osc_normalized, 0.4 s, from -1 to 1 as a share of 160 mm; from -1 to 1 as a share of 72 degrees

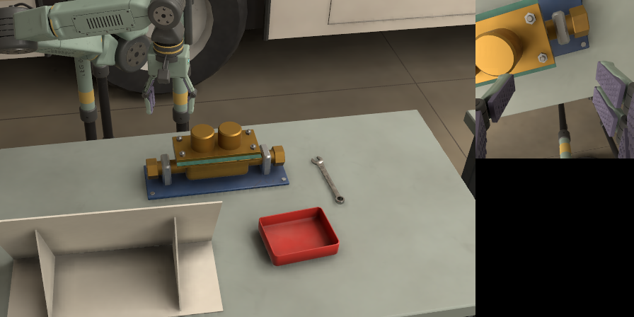R 539 143 201, -1 0 -100, -10 -100 0, 78. Base. Camera 1814 242 1130, -76 3 -65, 2 100 3

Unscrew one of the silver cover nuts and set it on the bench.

[-0.022, 0.040, -0.052, -0.001, 0.000, -0.447, -0.23, 0.000, 0.000, 0.000]
